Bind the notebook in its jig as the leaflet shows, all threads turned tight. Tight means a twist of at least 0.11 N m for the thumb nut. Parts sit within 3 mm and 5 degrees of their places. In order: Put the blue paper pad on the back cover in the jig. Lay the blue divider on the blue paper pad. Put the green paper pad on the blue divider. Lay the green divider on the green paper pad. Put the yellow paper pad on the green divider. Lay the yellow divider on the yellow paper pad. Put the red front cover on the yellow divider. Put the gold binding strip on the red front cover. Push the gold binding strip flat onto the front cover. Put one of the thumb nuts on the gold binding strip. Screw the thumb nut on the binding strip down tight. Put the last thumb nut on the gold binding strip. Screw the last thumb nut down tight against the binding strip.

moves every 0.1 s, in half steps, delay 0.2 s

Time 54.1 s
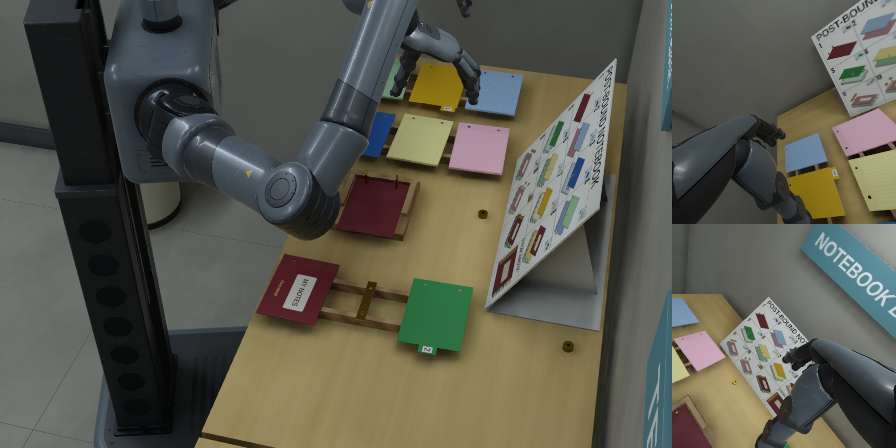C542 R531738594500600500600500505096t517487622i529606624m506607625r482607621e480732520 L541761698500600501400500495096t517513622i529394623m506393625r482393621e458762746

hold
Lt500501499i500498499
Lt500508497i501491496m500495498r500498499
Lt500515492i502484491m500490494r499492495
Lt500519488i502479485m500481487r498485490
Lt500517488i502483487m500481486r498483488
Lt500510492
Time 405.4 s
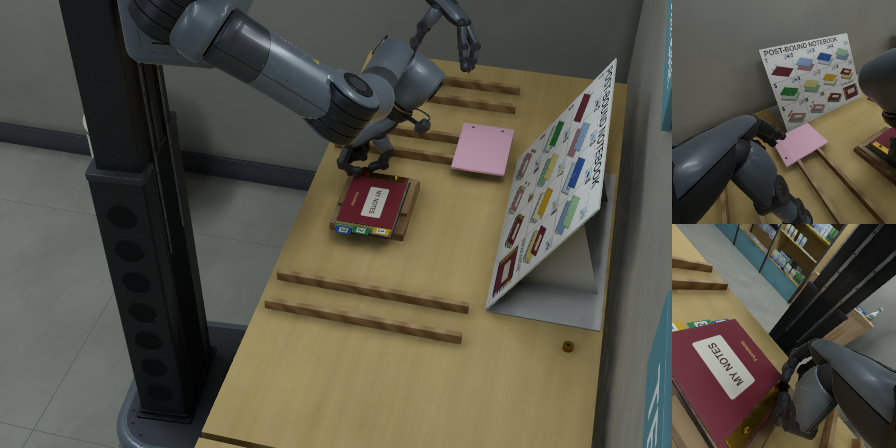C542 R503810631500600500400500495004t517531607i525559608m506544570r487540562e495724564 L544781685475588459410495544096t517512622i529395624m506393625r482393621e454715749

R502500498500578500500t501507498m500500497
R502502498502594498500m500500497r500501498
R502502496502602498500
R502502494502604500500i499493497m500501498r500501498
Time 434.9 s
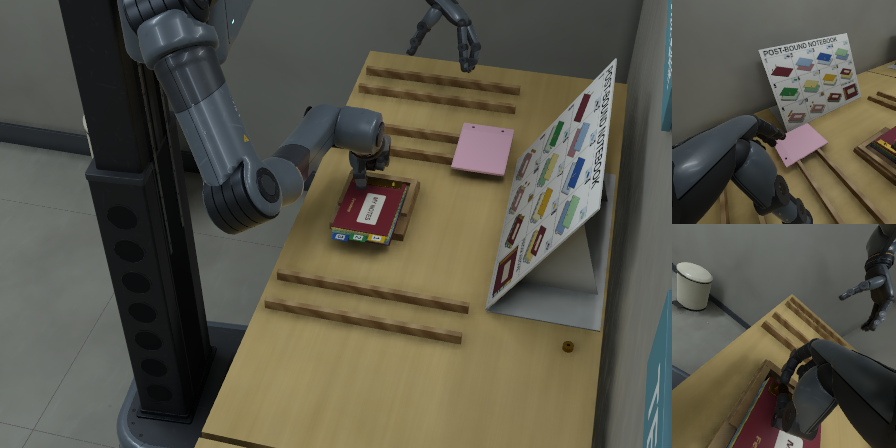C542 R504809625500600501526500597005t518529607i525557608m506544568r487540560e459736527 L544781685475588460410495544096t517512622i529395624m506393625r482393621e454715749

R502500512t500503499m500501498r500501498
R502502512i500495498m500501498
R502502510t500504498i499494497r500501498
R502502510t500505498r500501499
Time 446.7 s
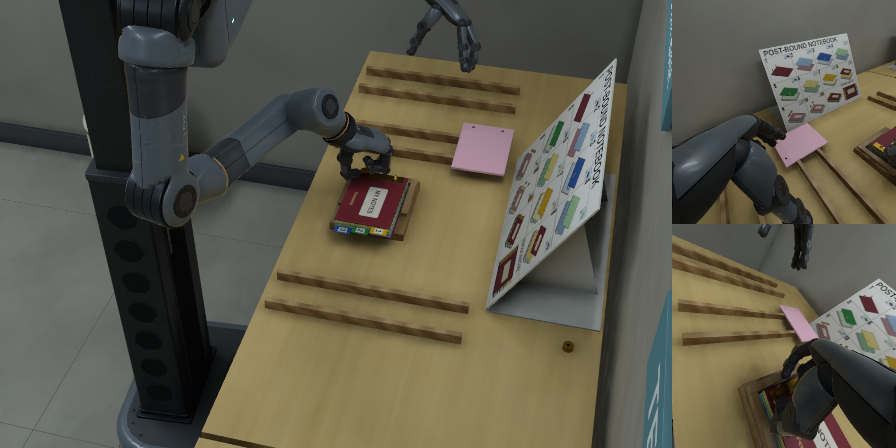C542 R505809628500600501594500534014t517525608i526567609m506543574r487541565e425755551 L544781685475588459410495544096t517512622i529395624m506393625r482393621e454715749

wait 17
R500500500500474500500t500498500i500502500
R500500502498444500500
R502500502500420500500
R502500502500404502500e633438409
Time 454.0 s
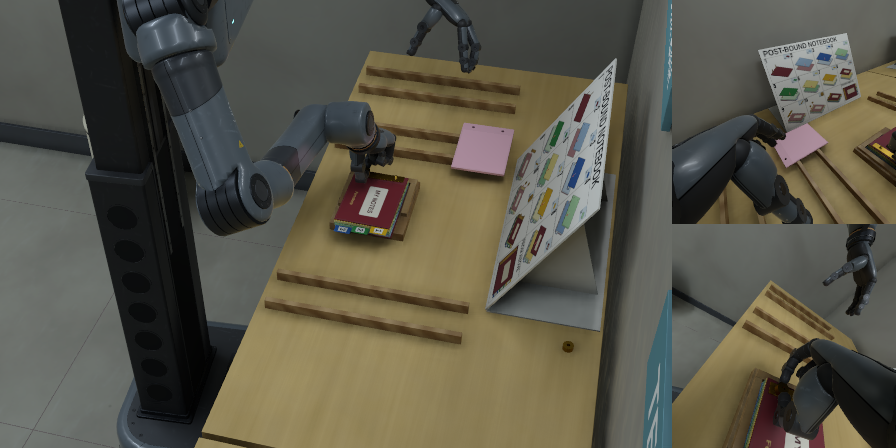C542 R506809629499600501556500583004t517531607i525558609m506545563r486543557e451743533 L544781685475588460410495544096t517512622i529395624m506393625r482393621e454715749

R498502500498554498500t500499500i500501500
R498500502498526498500t500498500i500502500
R500502502498496500500t501500500i500501500
R500502502500464500500t501499500i500501500
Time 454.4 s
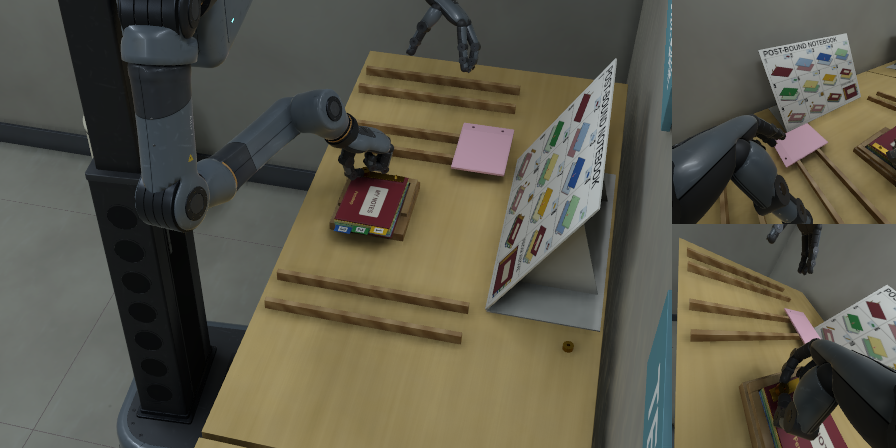C542 R505810628500600501593500536006t516530607i525559609m506545563r486543557e428754549 L544781685475588459410495544096t517512622i529395624m506393625r482393621e454715749

R502500502500434500500t501494500i501507500m500500502r500499501
R502500502498412500500t501491501i501508500m500500506r500499505e615448416
R502500504500400500500t501493500m500498507r500497507
R502500502500396502500t500499500i500503500m500499508r500498507
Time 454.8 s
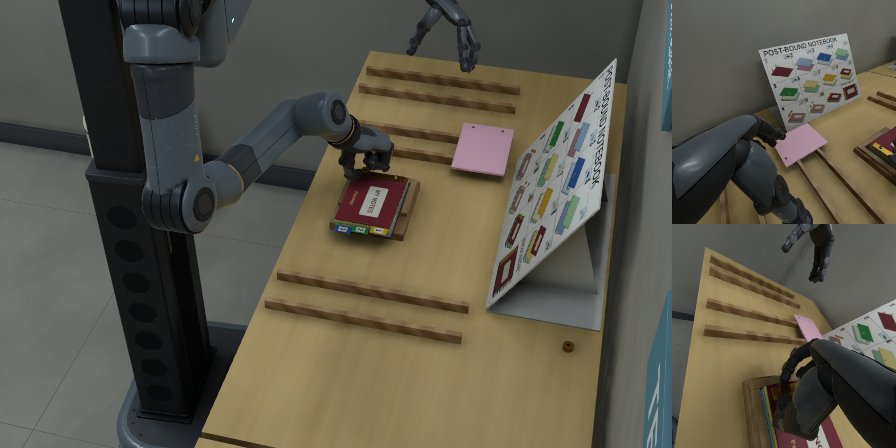C542 R505810629500600500581500559009t517528607i525562609m506545563r486543557e436751542 L544781685476588459410495544096t517512622i529395624m506393625r482393621e454715749

R502498502500400502500t500502500r500499505
R502498500500408502500m500501504
R502498498498412502500r500500502e631402535
R500498500498410502500
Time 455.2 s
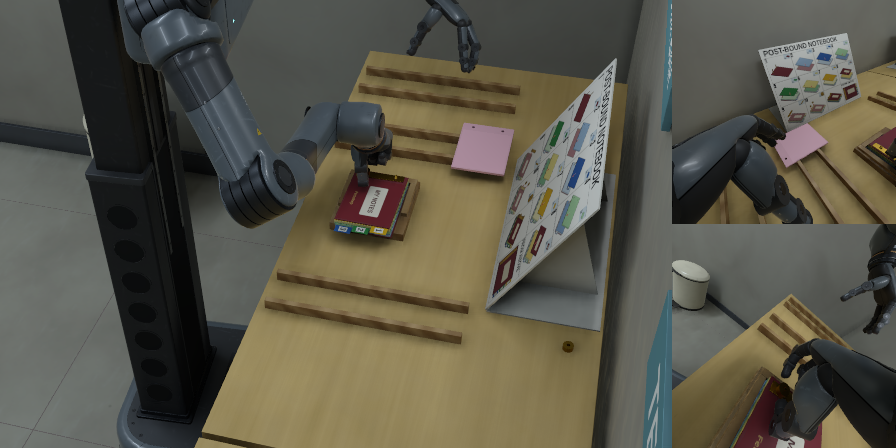C542 R505810630500600500509499600017t517523608i526568609m506543573r487540565e477726531 L544781685475588460410495544096t517512622i529395624m506393625r482393621e454715749

R496498504498406502500m500500501
R494496506500400502500
R492496504500396504500
R492498502498394502500
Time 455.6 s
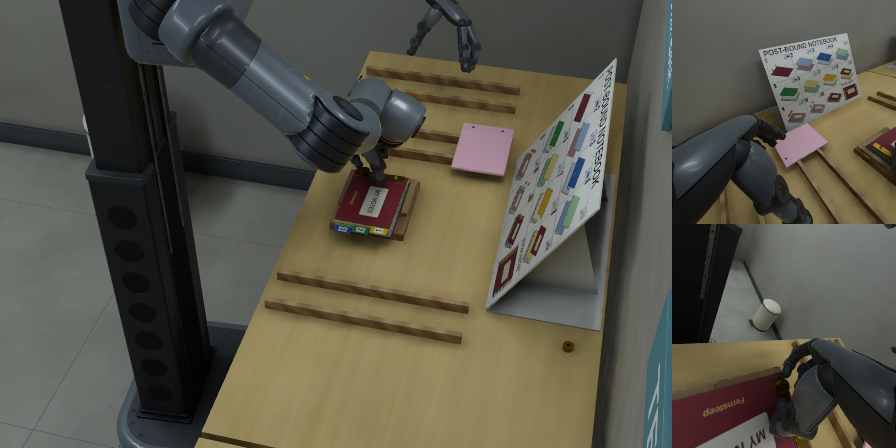C542 R505810631501600500443500582016t517524608i526569609m506544575r487540567e494716545 L544781685475588460410495544096t517512622i529395624m506393625r482393621e454715749

R494500502498396500500
R496500502498412500500e521494583
R496498500496430500500
R498500498498458500500
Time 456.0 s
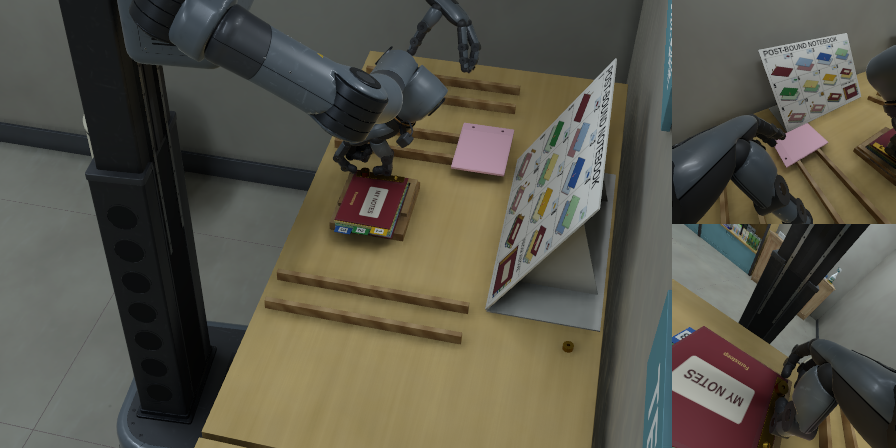C542 R503810631500600501404500527016t517524608i526568609m506544575r487540567e498717559 L544781685475588460410495544096t517512622i529395624m506393625r482393621e454715749

hold
R500500498
hold
hold
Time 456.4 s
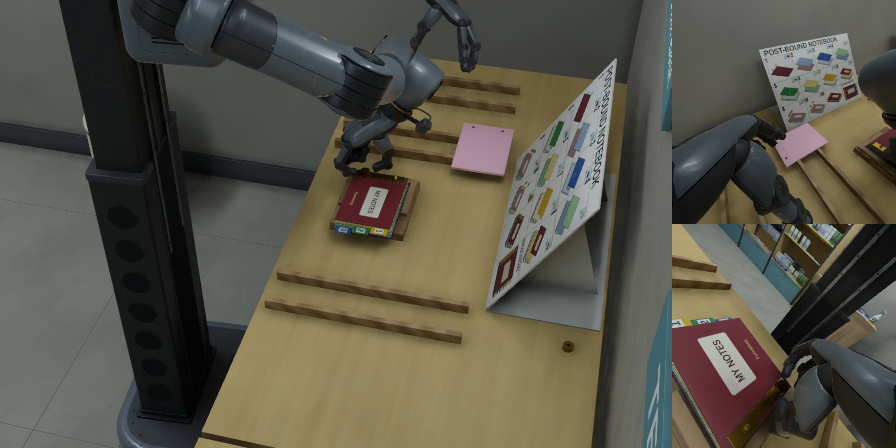C542 R503810631500600501400500493016t517524608i526568609m506544575r487540567e500716567 L544781685475588459410495544096t517512622i529395624m506393625r482393621e454715749

hold
hold
hold
hold
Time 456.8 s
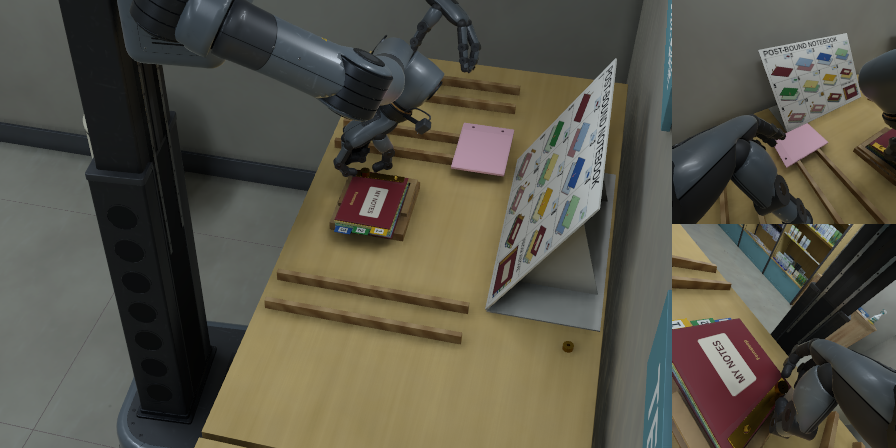C542 R503810631500600501400500493016t517524608i526568609m506544575r487540567e500716567 L544781685475588459410495544096t517512622i529395624m506393625r482393621e454715749

hold
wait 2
Rt500501500
R500500498t500503499i500497499m500500499r500500499
Rt500502500i500498500m500499500r500501500
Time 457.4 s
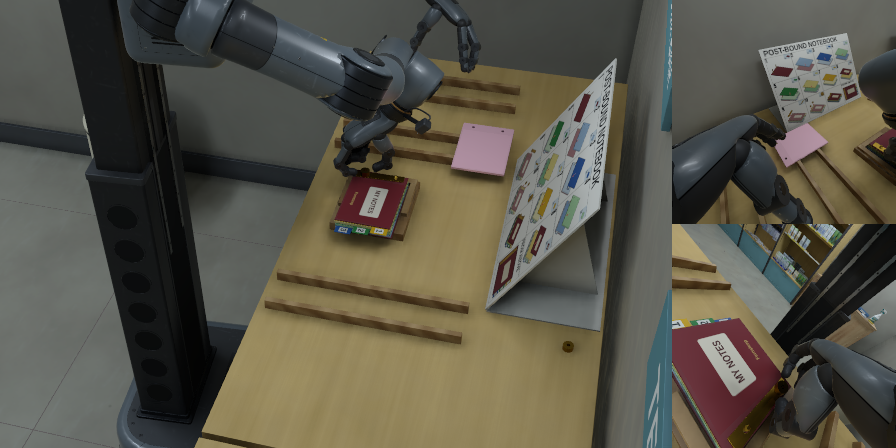C542 R503810631500600501400500494016t517524608i526568609m506544575r487540567e500716567 L544781685475588459410495544096t517512622i529395624m506393625r482393621e454715749

Rt500507500i500495500m500499500
Rt500509500m500500501r500500501
Rt500503500i500495500
Rt500499500i499495500
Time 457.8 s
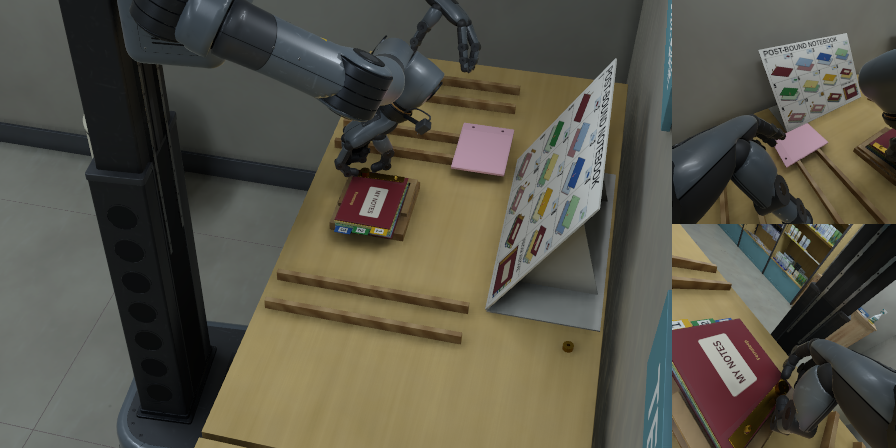C542 R503810631500600501400500494007t517530608i526564609m506543575r487541567e500716567 L544781685475588459410495544096t517512622i529395624m506393625r482393621e454715749

R498498498t500495499i500498500
Rt501500499i500498499m500500498r500500498
Rt501504498i500496497m500499497r500500497
Rt501508497i500494496m500500497r500500497
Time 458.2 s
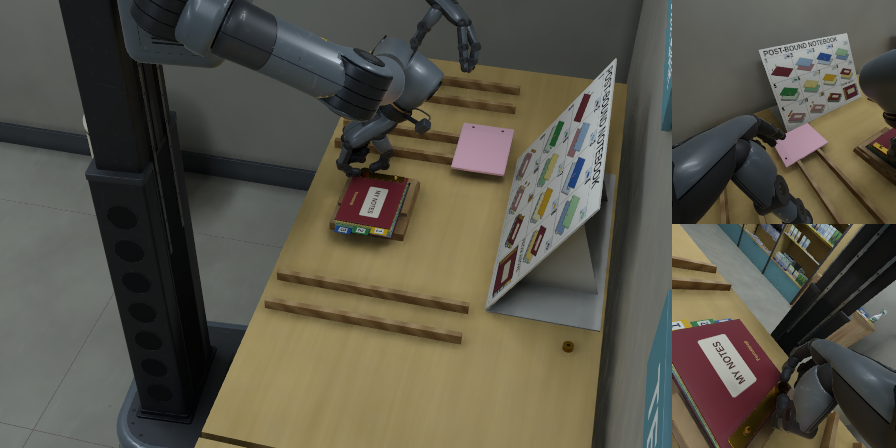C542 R503810631500600501400500494008t517528607i525561609m506544575r487540567e500716567 L544781685475588459410495544096t517512622i529395624m506393625r482393621e454715749

Ri500494497m500500497r500500497
Rt501508498i500492497m500500497r500500497
R500500500500504500500t501508498m500500497r500500497
R502500502500526500500t501509497i499491496m500500497r500500497
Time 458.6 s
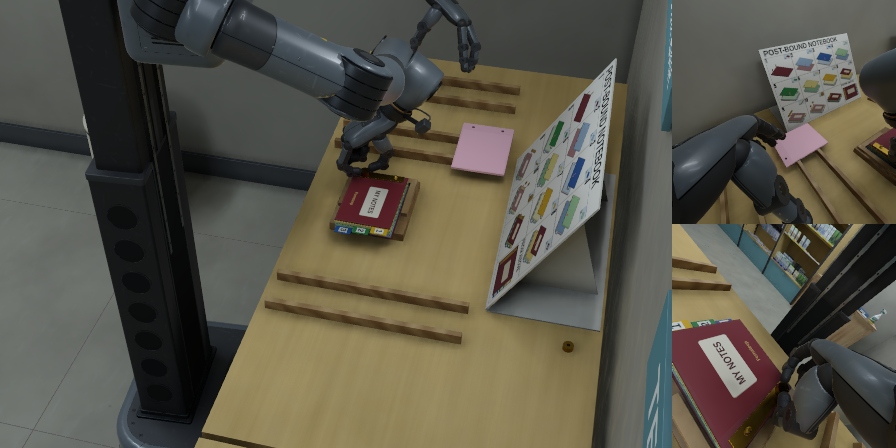C542 R503810631500600501400500494004t517531606i525560608m506544571r487540563e500716567 L544781685475588459410495544096t517512622i529395624m506393625r482393621e454715749

R502502502500552500500t501510496i499490495m500500497r500500497
R502502500500578500500t502510496i499489495m500500497e488504436
R504502500502594500500i499490495m500500497r500501497
R506502498502602500500m500500497
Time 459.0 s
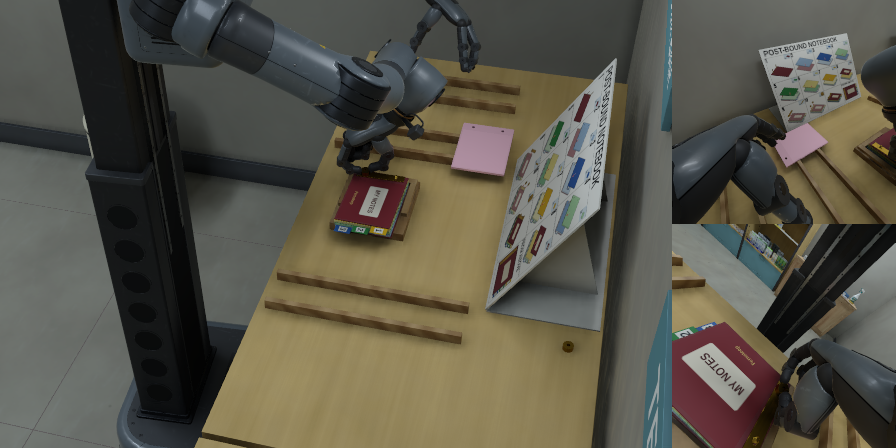C542 R503810631500600500405500530003t516532607i525559608m506544567r487540559e498716558 L544781685475588459410495544096t517512622i529395624m506393625r482393621e454715749

R506504496502602500500e467496417
R506504496500596498500t503508497i499492496m500501498r500501499
R506506494500590498500
R502504496502586500500m500501499r500501499e440530440
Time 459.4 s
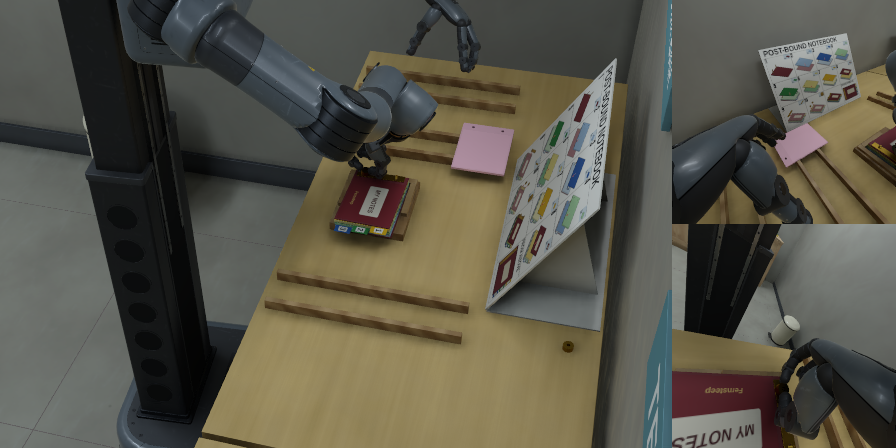C542 R505809631500600499451501587003t516532607i525559608m506544564r487542557e492716541 L544781685475588459410495544096t517512622i529395624m506393625r482393621e454715749

R500504496502584500500t503507497
R498506498502584500500r500501500
R496506498502590500500i499493496
R496504498502600498500
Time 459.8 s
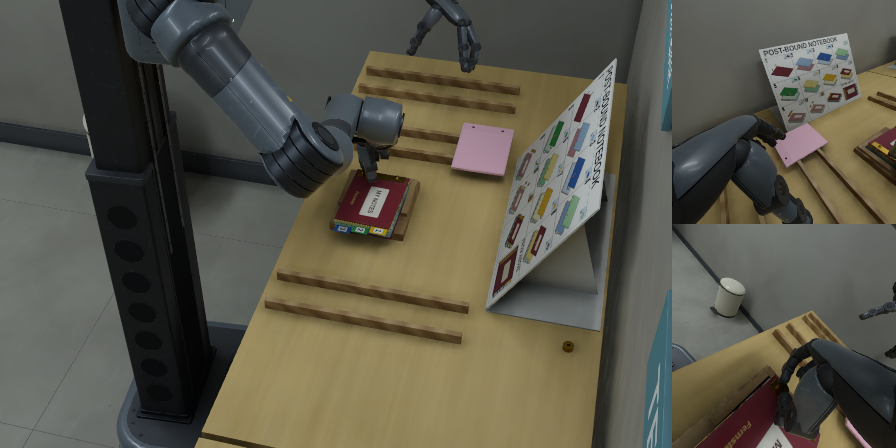C542 R506809630499600500514500599004t516531607i525558608m506545563r486543556e475727530 L544781685475588459410495544096t517512622i529395624m506393625r482393621e454715749

R496504498500604498500
R496504496500602498500t503505498i500495497
R496504496498586498500t501501499i500498499
R498504498498566498500t500499500i500501500
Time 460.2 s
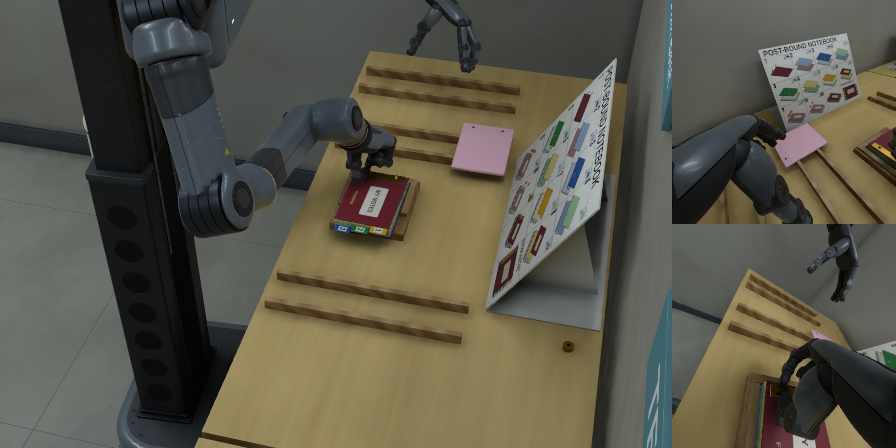C542 R506809629499600501578500562004t516532607i525559608m506545563r486543556e441749538 L544781685475588459410495544096t517512622i529395624m506393625r482393621e454715749

R500504498500538498500t500498500i500501500
R500502498500508500500t500499500
R500502500498474500500t500499500i500501500
R500502502498446500500t500495500i500505500
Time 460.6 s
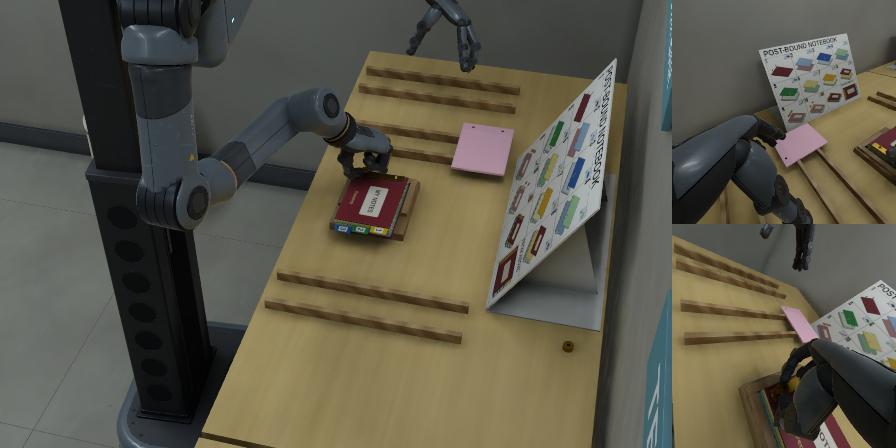C542 R505810628500600501594500535006t516530606i525560608m506545563r486543556e430753547 L544781685475588459410495544096t517512622i529395624m506393625r482393621e454715749

R502500502500420500500t501492501i501510500m500499505r500498504e597454425
R502498504500402500500t501494501m500500506r500497506
R502500502500396502500t501498501i500504500m500500506r500498507
R502498502500398502500m500500506r500499506
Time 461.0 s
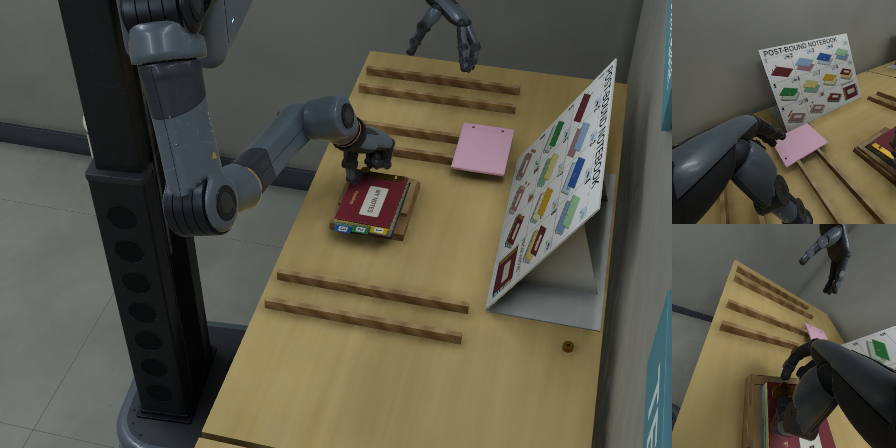C542 R505810629500600500567500574015t516524607i526567608m506544566r487542559e442748537 L544781685476588459410495544096t517512622i529395624m506393625r482393621e454715749

R502498502500408502500m500500505r500500504
R502498502500418502500m500500504
R502498500498420502500r500500501
R500498500498418502500r500500501
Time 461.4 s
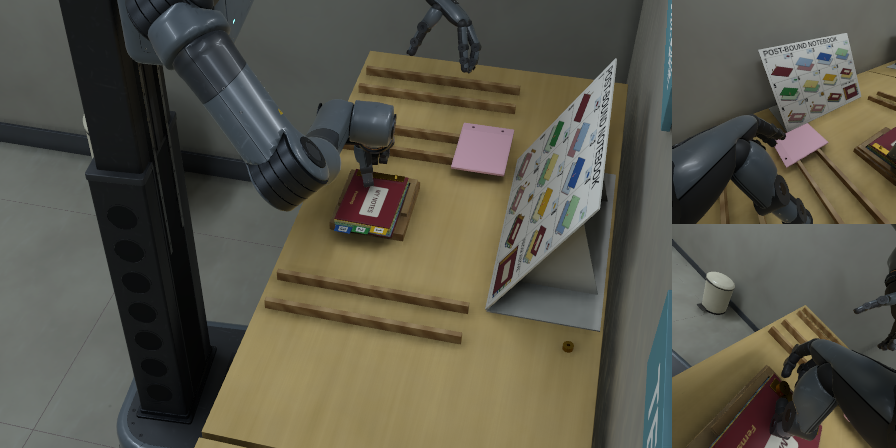C542 R505810630500600500500500600017t517523607i526569608m506544573r487540566e476727530 L544781685475588460410495544096t517512622i529395624m506393625r482393621e454715749

R496496504498416502500
R492496506500406502500
R490498504500398502500
R492498504498396504500
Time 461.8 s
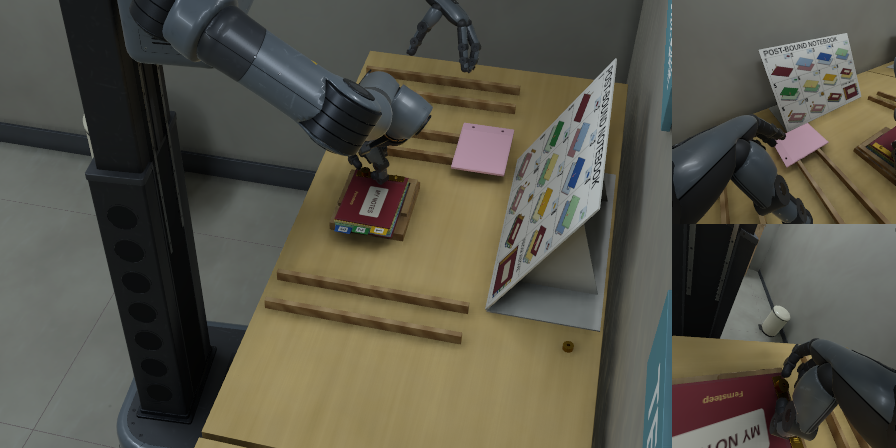C542 R505810631501600500433500575017t517524607i526569609m506544574r487540567e496713546 L544781685475588460410495544096t517512622i529395624m506393625r482393621e454715749

R494498504498398502500e523502593
R494498502498412502500
R496500500496432500500
R498500500498462500500
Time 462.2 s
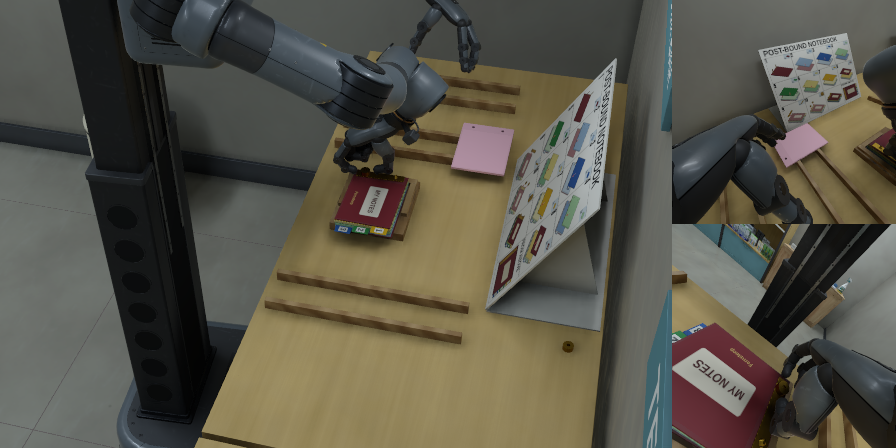C542 R503810631499600501401499510017t517524607i526569609m506544574r487540567e500714564 L544781685475588460410495544096t517512622i529395624m506393625r482393621e454715749

hold
hold
hold
hold
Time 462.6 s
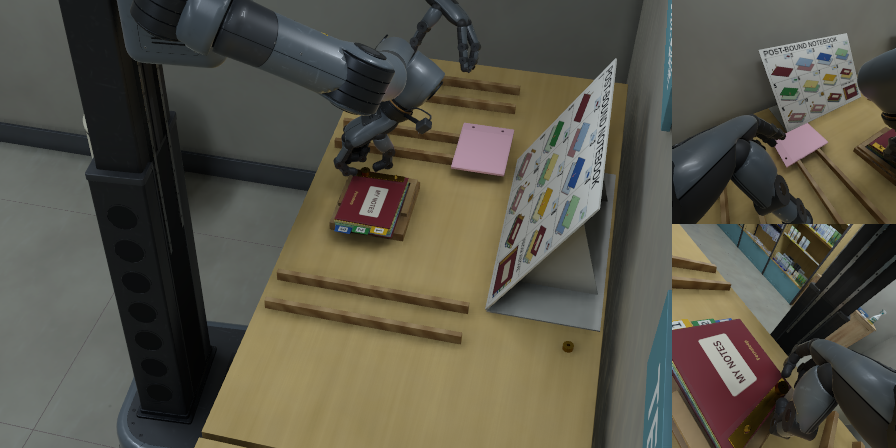C542 R503810631499600501400499494017t517524607i526569609m506544574r487540567e501714568 L544781685475588460410495544096t517512622i529395624m506393625r482393621e454715749

hold
hold
hold
hold
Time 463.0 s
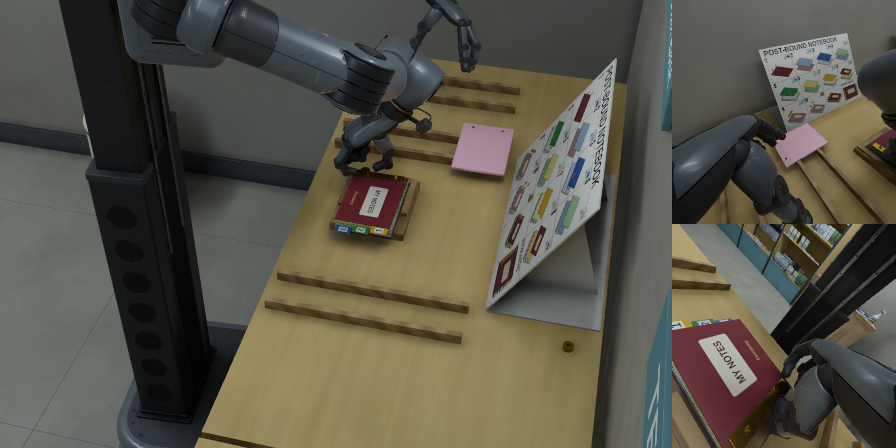C542 R503810631499600500400499494017t517524607i526569609m506544574r487540567e501714568 L544781685475588459410495544096t517512622i529395624m506393625r482393621e454715749

hold
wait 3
R498500498
Rt501503499i500497499r500500499
Rt501502500i500498500r500500501
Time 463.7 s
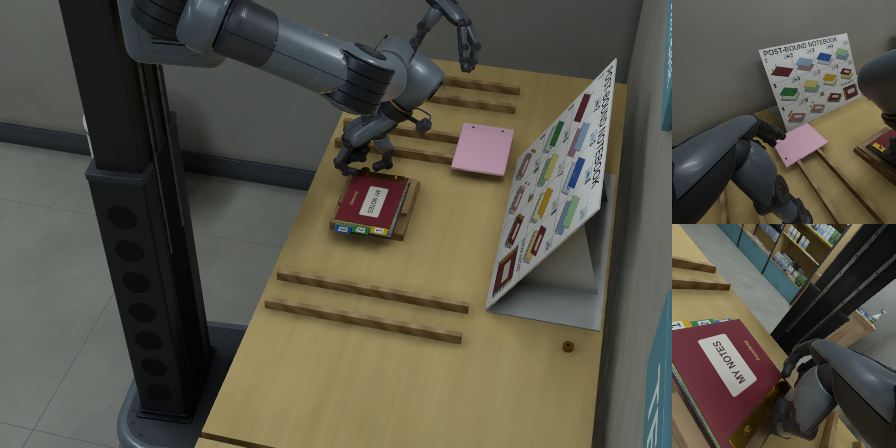C542 R503810631499600501400499494017t517524607i526569609m506544574r487540567e501714568 L544781685475588459410495544096t517512622i529395624m506393625r482393621e454715749

Rt500507500i499493500r500500501
Rt500509501i500496501r500500501
Ri500496500
R498500500t500496500i499496500r500500499
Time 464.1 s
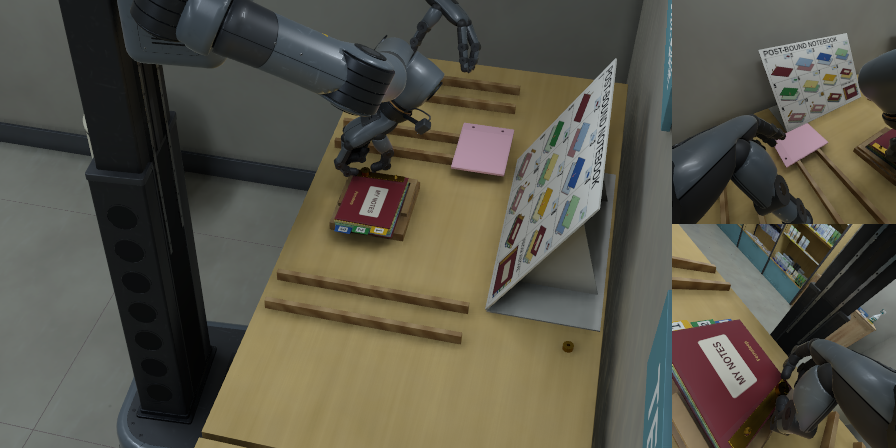C542 R503810631499600501400499494008t517529608i525563609m506544574r487540567e501714568 L544781685475588459410495544096t517512622i529395624m506393625r482393621e454715749

Rt501498498i500498499
Rt501503497i500495497m500500497r500500497
R500500500500504500500t501507497i500493497r500500497
R502500500500526500500t501504499i500497499m500500497r500500497
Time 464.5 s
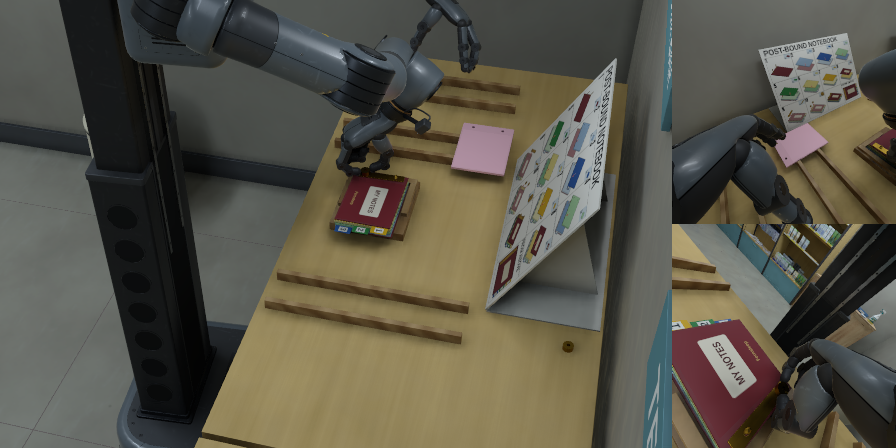C542 R502810631499600501400499494008t517528607i525560608m506544574r487540566e501714568 L544781685475588459410495544096t517512622i529395624m506393625r482393621e454715749

R502500500500552498500i500497499m500500497r500500497e497498458
R504502500502576498500t501504499i500496499m500500497r500500497
R506500498502594500500t501505499m500500497r500500497e483498419
R506500496502602500500t501506498i500495498m500500497r500500497
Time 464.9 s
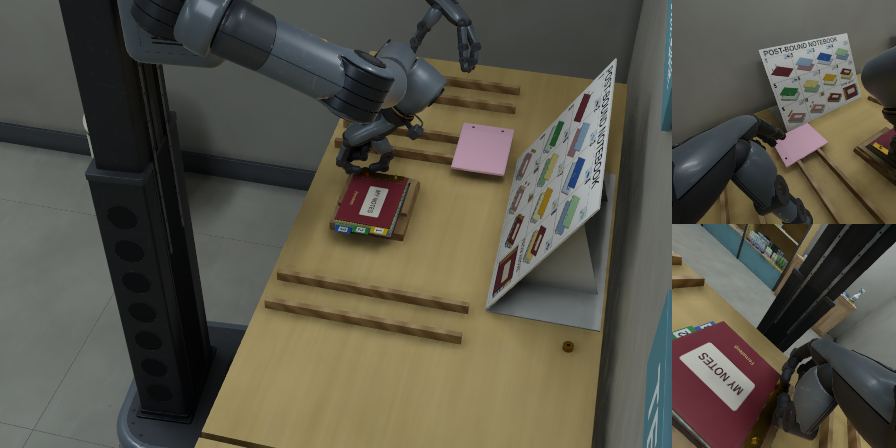C542 R503810631500600500404500530005t517530607i525559607m506544570r487540562e499715559 L544781685475588459410495544096t517512622i529395624m506393625r482393621e454715749

R506502496502602500500t501507498i499493497m500500497
R506504496502594498500t502507497i499492496m500500497r500501497
R506504494502584498500t502508497i499491496m500500497
R504504494502576500500t503509496i499490495
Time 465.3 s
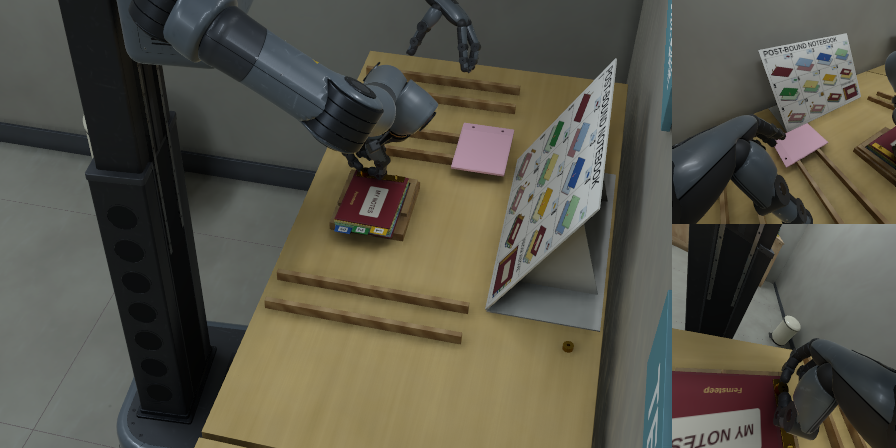C542 R504810631500600500450500587004t516531607i525559608m506544566r487541559e494713542 L544781685475588459410495544096t517512622i529395624m506393625r482393621e454715749

R500504496502574500500m500501498r500501499
R498504498502574500500t503508497
R496504498502578498500i499492496r500501499
R496504498500588498500
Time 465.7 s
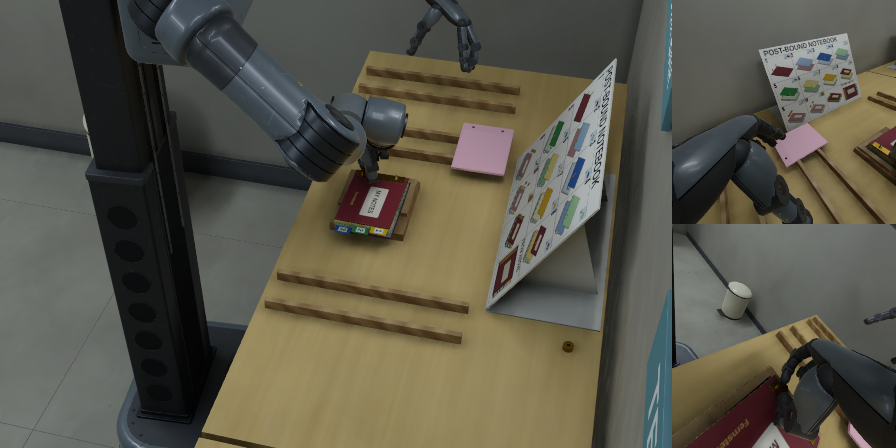C542 R505809631499600500505500600004t516531607i525558608m506545563r487542557e481722531 L544781685475588459410495544096t517512622i529395624m506393625r482393621e454715749

R496504498500598498500t503508497
R496504496500602498500i499493496
R496504496500596498500t502504499i500496498
R496504496500582498500t501500500i500499500
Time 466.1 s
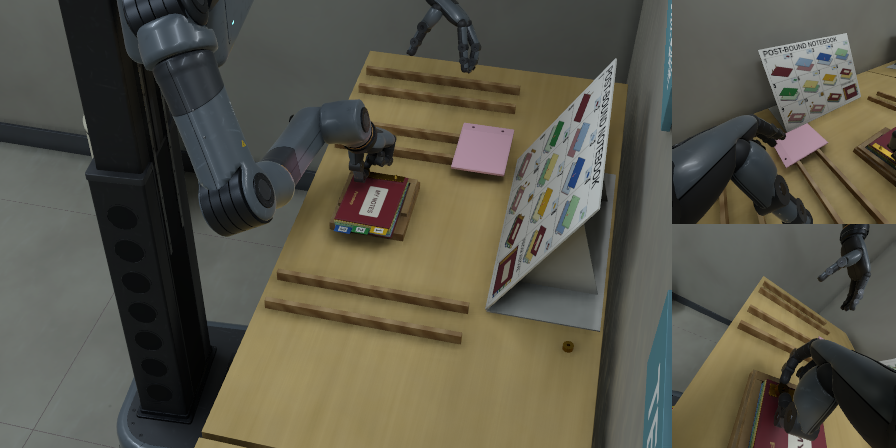C542 R506809629499600501562500578004t516531607i525558608m506545563r486542556e457740531 L544781685475588460410495544096t517512622i529395624m506393625r482393621e454715749

R496502498498558498500t500499500i500501500
R498502500498530500500t500498500i500502500
R500504498498510500500t500497500i500502500
Rt500497500i500503500
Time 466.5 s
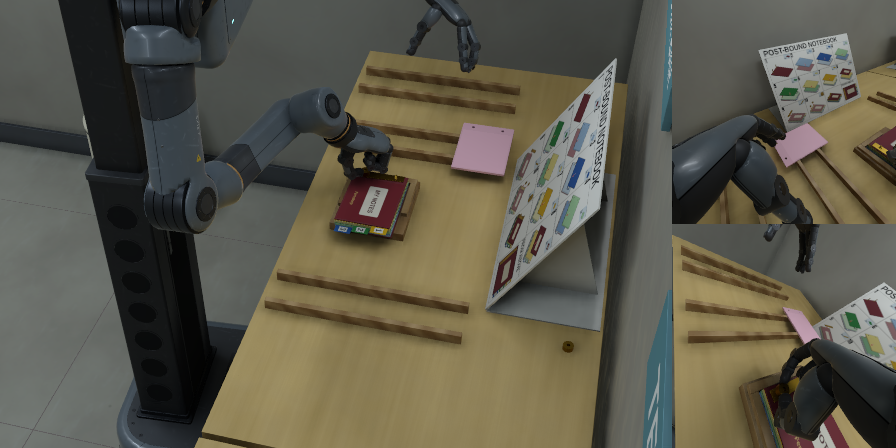C542 R505810628499600501594500535006t515530607i525559608m506545563r486542556e433753546 L544781685475588459410495544096t517512622i529395624m506393625r482393621e454715749

Rt501495500i500506500m500499504r500499503
R500500500500502498500t502497500i501506500m500498507r500498506
Rm500498507r500497507
R500498502500500500500t501501501m500500507r500499506
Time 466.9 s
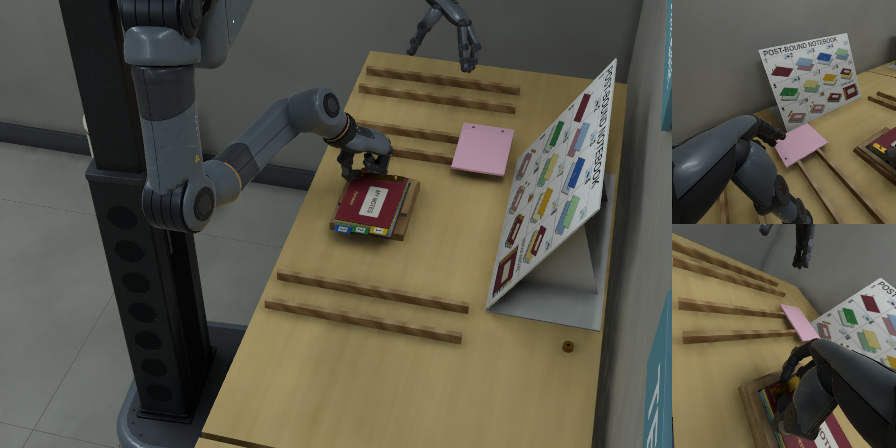C542 R505810628500600501594500534013t516525607i526565608m506544567r487541559e432753546 L544781685475588460410495544096t517512622i529395624m506393625r482393621e454715749

Rm500500505r500500505
hold
R500500498m500500502
hold
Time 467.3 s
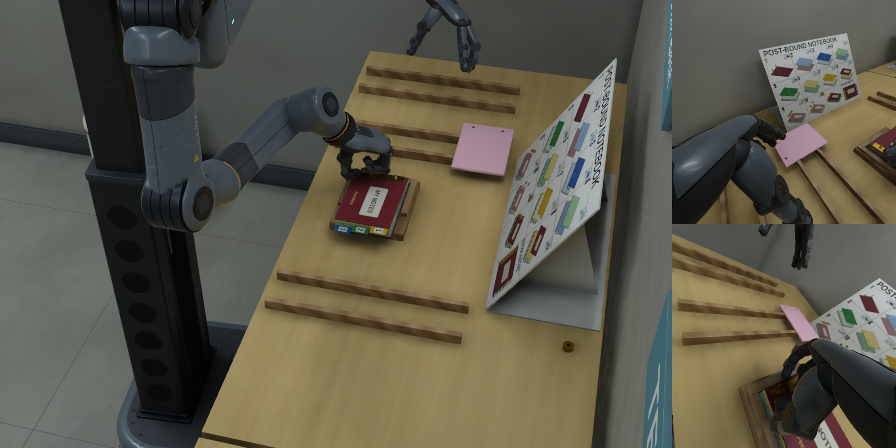C542 R505810628500600501594500534013t517526608i526567609m506543573r487540566e432753546 L544781685475588459410495544096t517512622i529395624m506393625r482393621e454715749

hold
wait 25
R500500502500474500500t500498500i500502500
R500500502500444500500e562470442
R502500502500420500500
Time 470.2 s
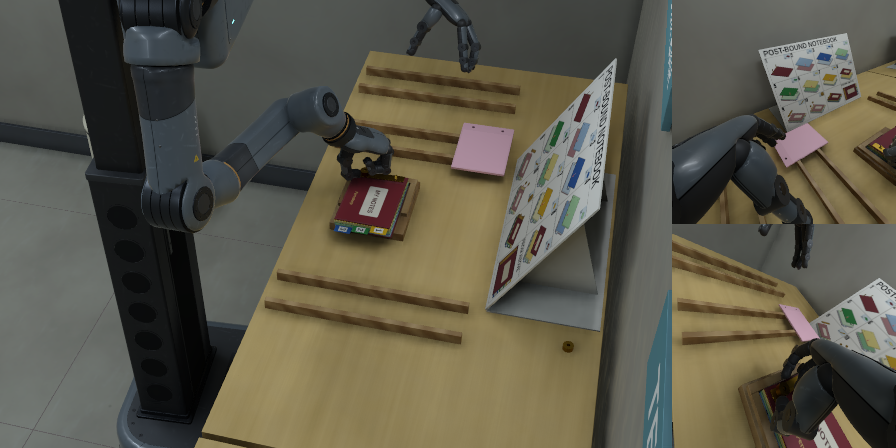C542 R505810628500600501593500536013t517526608i526567609m506544575r487540566e434752544 L544781685475588459410495544096t517512622i529395624m506393625r482393621e454715749

R502500502500404502500
R502498502500398502500
R502498504500402502500
R502498502500412502500
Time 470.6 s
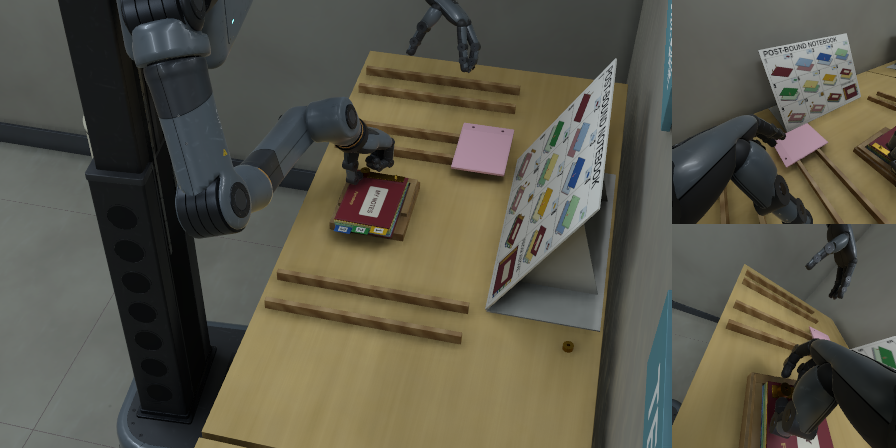C542 R505810630500600500553500585016t517524608i526569609m506544575r487540567e460738530 L544781685475588460410495544096t517512622i529395624m506393625r482393621e454715749

R502496500500422502500
R504496500500428502500
R504498498498430500500
R500498500498430500500
